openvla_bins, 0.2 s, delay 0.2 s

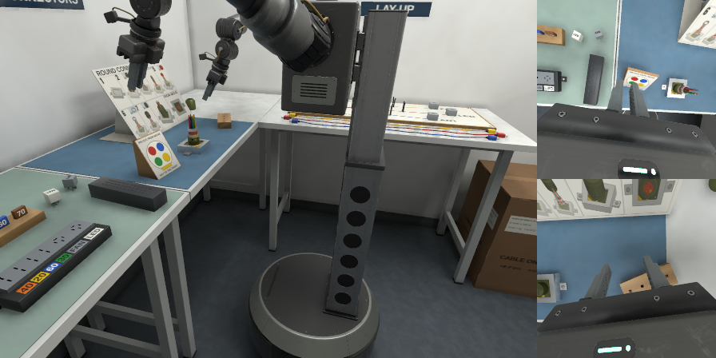R -265 -362 1377, -47 75 46, 9 -48 87, 57. L -346 -248 827, -40 74 54, 36 -42 84, 13. Base. Camera 1292, 1 -89 -45

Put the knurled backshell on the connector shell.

116 111 168 128 142 139 141 128 128 128 128 128 128 31 128 128 128
